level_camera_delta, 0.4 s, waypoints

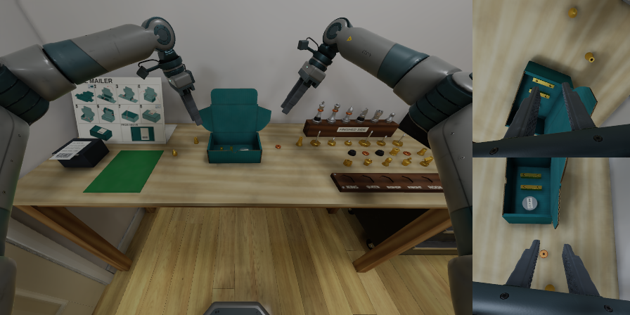R 200 262 618, -44 90 5, 12 0 99, 40. L -151 276 547, 22 97 8, -53 5 85, 38. Base. Head 0 40. Camera 451, 0 65 76, 100 0 0

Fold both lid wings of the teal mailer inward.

R461506498501502500500 L481488567508546493501 B500500500 E500500
